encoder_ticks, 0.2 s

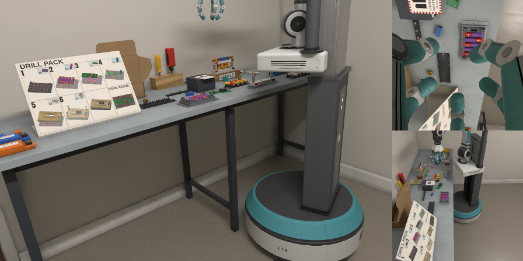R joints -26 -13 114 0 73 -80, 410 175 1198, 9 5 -99, -28 96 2, 62, tips 0 -45 147, 33 -11 147, 21 29 147, -21 29 147, -33 -11 147. Torso joints 668. Base. Camera -370 1470 1183, 54 -77 -34, -83 -55 -8
1749,1904,3341,2050,2879,1137,62,0,-45,147,33,-11,147,21,29,147,-21,29,147,-33,-11,147,668,0,0,2048

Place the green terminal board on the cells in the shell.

1779,1894,3409,2047,2828,1053,50,0,-34,147,30,-10,147,19,26,147,-19,25,147,-30,-10,147,668,0,0,2048
